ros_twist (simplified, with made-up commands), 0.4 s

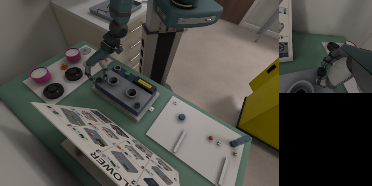R 271 -467 80, 35 -2 -93, -8 -100 0, 32, tips 15 24 124, 24 70 126, 7 72 126. Base. Camera 716 -421 563, -54 20 -81, 26 96 6

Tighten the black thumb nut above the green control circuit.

twist: {linear: {x: 0.000, y: 0.002, z: 0.023}, angular: {x: 0.00, y: 0.00, z: 0.00}}
gripper: {position: 0.033}
thumb: {thumb_x: 0.001, thumb_y: -0.004, thumb_z: -0.002}
index: {index_x: 0.000, index_y: 0.000, index_z: 0.000}
middle: {middle_x: 0.000, middle_y: 0.000, middle_z: 0.000}
cmd_vel: {linear: {x: 0.000, y: 0.000}, angular: {z: -0.002}}
